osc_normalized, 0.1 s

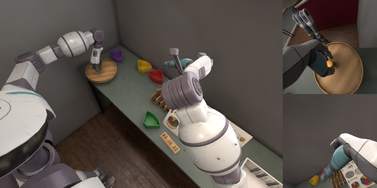R 610 -46 585, 41 74 -54, 88 -48 1, 119, tips 21 -14 152, 30 130 154, 6 130 154. L 547 626 120, 23 15 -96, 80 54 27, 37, tips 21 -29 153, 34 -86 155, 9 -87 155. Base. Camera 173 -271 1024, 39 42 -82, 73 -68 -1

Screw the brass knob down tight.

[0.000, 0.000, 0.000, 0.000, 0.000, 0.000, -1.00, 0.000, 0.000, 0.000, 0.000, 0.000, 0.000, 0.000, 0.000, 0.000, 0.000, 0.001, 0.003, -0.026, 0.027, 0.320, 0.37, 0.000, 0.000, 0.000, 0.000, 0.000, 0.000, 0.000, 0.000, 0.000, 0.000, 0.000, 0.000]
